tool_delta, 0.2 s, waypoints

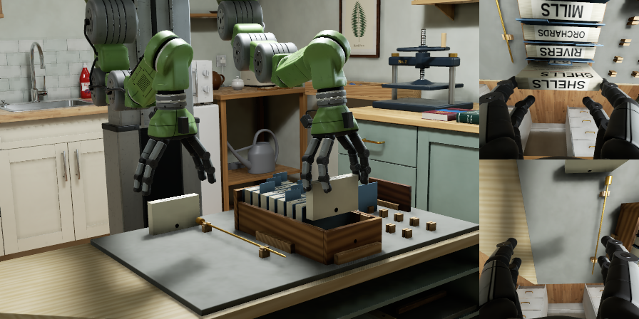R -137 279 1241, 0 100 0, 82 -1 57, 126, tips 18 -74 147, 18 74 146, -18 74 146, -18 -74 146. L 192 284 1237, 8 99 -11, 82 0 58, 121, tips 18 68 146, 18 -69 146, -18 -50 150, -18 50 150. Base. Camera 446, -1 19 98, 100 3 0

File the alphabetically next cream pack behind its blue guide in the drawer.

R500500500t500501500i500500500m500500500r500500500 L502501499500500501485t500490502i500520504m500500500r500500500 B500500500
